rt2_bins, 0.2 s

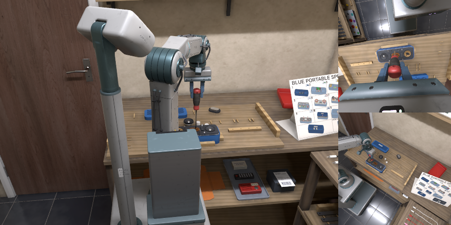R 349 -156 286, 2 -1 -100, 6 100 0, 31. Base. Camera -734 58 820, 87 -7 -49, -10 -99 -2

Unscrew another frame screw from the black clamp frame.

0 127 117 128 127 129 42 255 128 128 128
